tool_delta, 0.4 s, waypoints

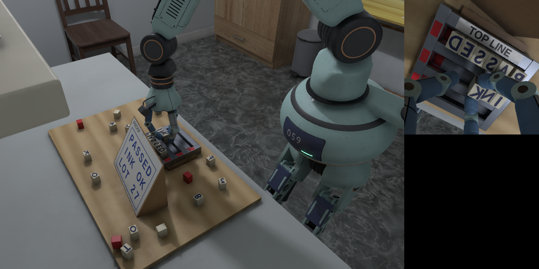R -103 571 717, 1 99 -13, -56 11 82, 25, tips 0 -25 146, 15 9 147, -17 9 147. Base. Camera 1429, 0 62 78, 100 0 0

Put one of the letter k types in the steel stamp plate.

R501501502500500500485t500500500i493500497m507499497 B500500500
